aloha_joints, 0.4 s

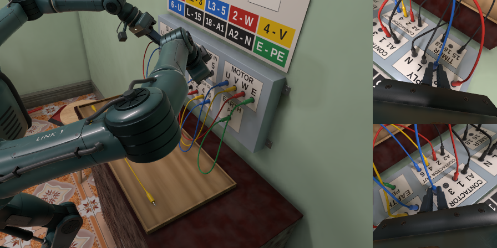R joints 114 30 -106 87 -98 47 -104, 640 -68 1100, 68 33 -66, 0 90 44, 11. L joints 111 46 -102 88 90 -48 56, 641 186 1100, 67 -34 -66, 1 89 -45, 11. Torso joints 355. Base. Camera 190 -631 1465, 45 64 -62, 84 -54 5
[1.941, 0.806, -1.772, 1.539, 1.578, -0.832, 0.974, 0.10, 1.989, 0.524, -1.842, 1.518, -1.716, 0.816, -1.811, 0.10, 0.355, 0.000, 0.000, 0.000]

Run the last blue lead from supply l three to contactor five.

[1.924, 0.782, -1.763, 1.487, 1.594, -0.829, 0.940, 0.00, 1.973, 0.504, -1.832, 1.459, -1.686, 0.815, -1.863, 0.00, 0.356, 0.000, 0.000, 0.000]
